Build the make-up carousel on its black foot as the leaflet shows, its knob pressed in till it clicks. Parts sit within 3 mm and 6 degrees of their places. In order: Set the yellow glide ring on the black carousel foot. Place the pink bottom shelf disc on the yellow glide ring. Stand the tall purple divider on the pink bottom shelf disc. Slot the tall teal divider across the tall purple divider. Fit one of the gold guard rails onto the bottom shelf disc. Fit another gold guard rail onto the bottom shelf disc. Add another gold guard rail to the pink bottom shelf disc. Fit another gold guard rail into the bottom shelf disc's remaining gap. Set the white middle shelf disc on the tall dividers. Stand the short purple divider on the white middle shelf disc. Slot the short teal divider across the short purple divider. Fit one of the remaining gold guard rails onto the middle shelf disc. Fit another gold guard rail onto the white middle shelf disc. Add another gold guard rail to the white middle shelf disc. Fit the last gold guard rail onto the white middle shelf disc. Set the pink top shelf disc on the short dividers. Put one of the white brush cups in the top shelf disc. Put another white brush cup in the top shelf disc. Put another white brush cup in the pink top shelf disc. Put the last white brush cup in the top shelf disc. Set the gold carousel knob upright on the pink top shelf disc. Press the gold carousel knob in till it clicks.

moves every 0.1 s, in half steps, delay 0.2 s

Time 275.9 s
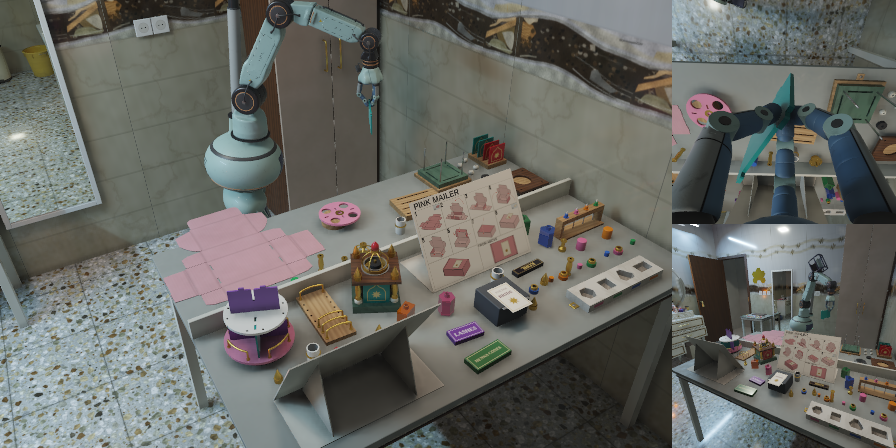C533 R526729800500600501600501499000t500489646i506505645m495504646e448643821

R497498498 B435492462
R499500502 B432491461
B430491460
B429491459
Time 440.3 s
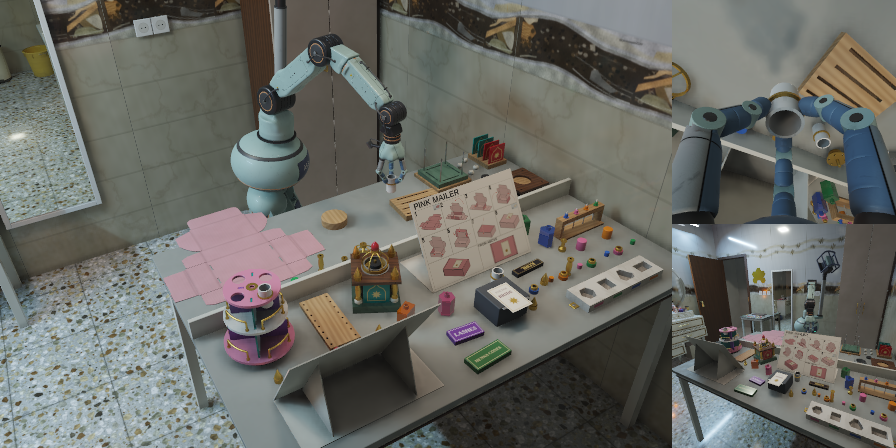C533 R541765719500600500590500545030t500478647i520512647m480511647e486664775

R437412511502506501500
R445422508m514493494
R453434506501504503500
R458444506
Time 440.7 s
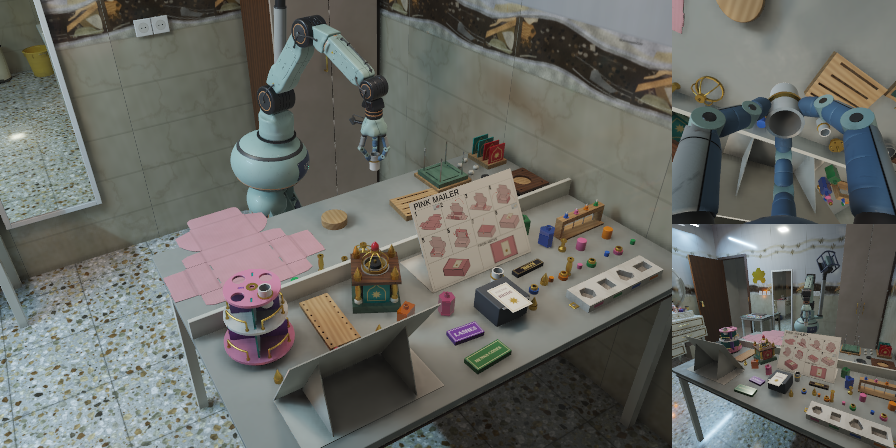C533 R526743722501600499591500540030t500478647i520512647m480511646e473650784

R467456507502504501500t500510496i487492494m512494495
R475466504t500508497i489493495m510495496
R488482500
R498494499
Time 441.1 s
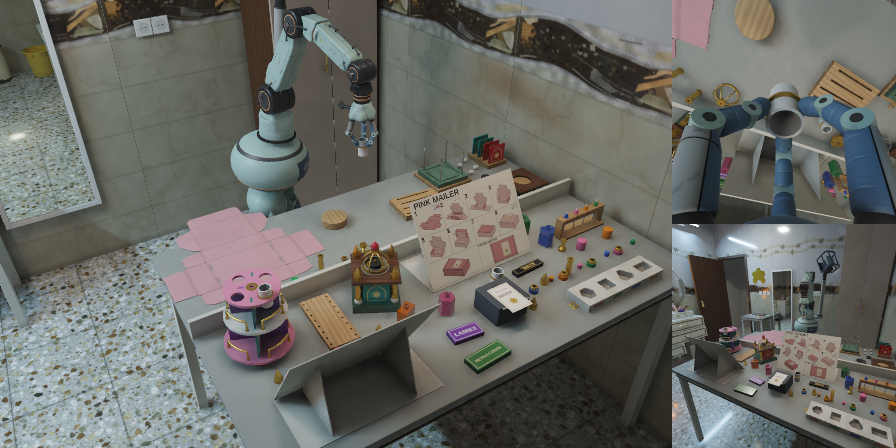C533 R517730723500600500593500538030t500478647i520512647m480511646e466645789

hold
hold
hold
B497500502
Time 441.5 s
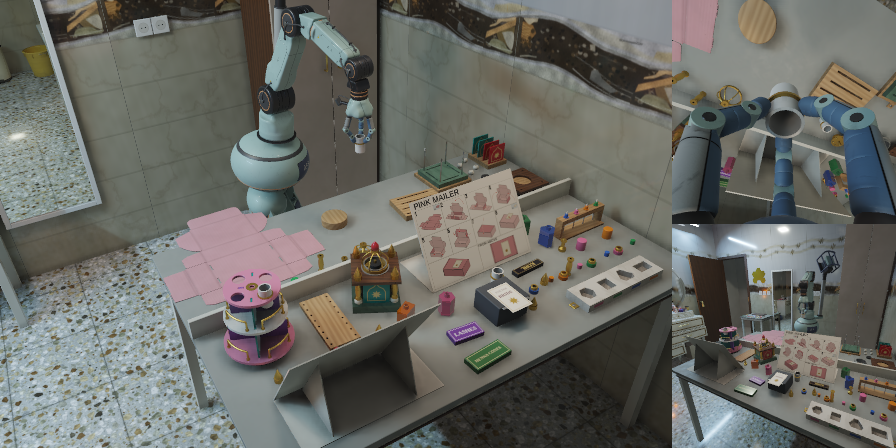C533 R515728723500600500593500538030t500478647i520512647m480511646e465644790

B493500505
B490499509
B486499512
B481499516
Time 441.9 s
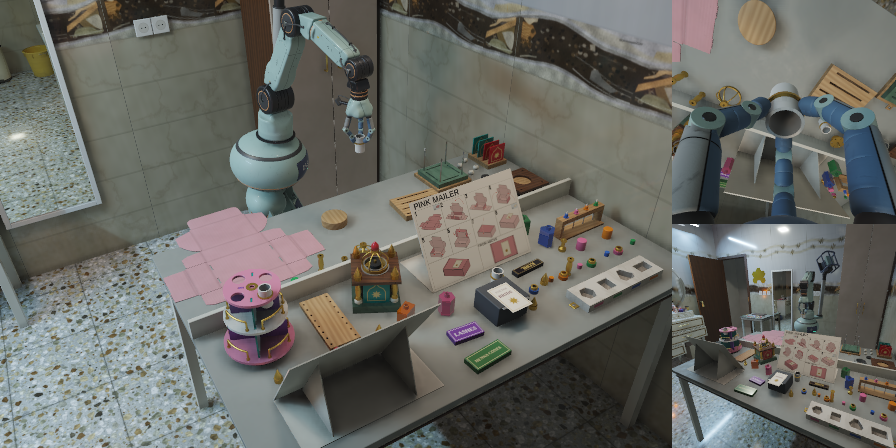C533 R515728724500600500592500539030t500478647i520512647m480511646e464644790

B477498520
B473497523
B470497526
B466497529
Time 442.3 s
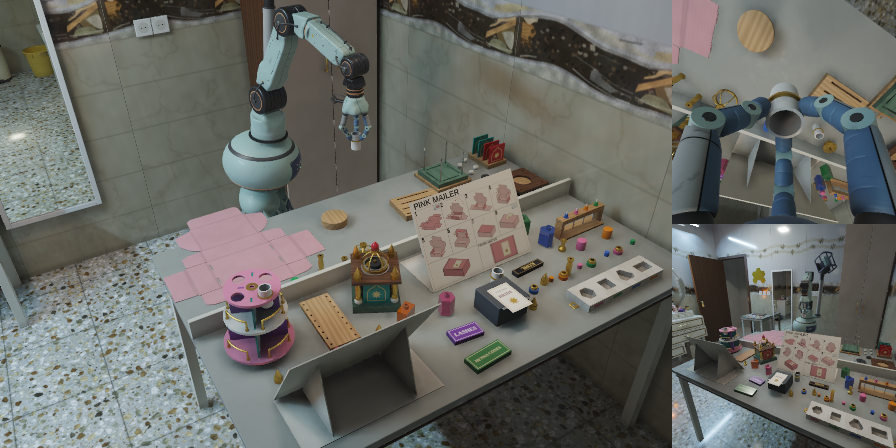C533 R511728730500600500590500543030t500478647i520512647m480511646e457644793

B462497533
B458497536
B455496538
B452495542
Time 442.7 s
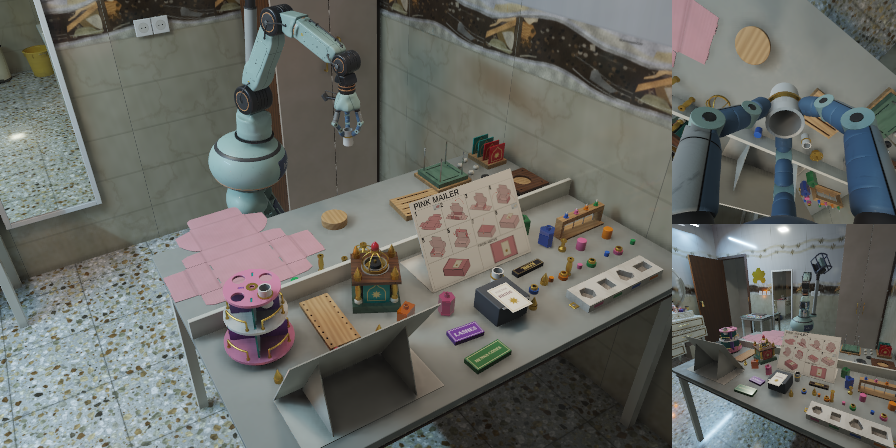C533 R504728739500600500586500552030t500478647i520512647m480511646e445644797

B449495544
B446495546
B444494548
B441493551
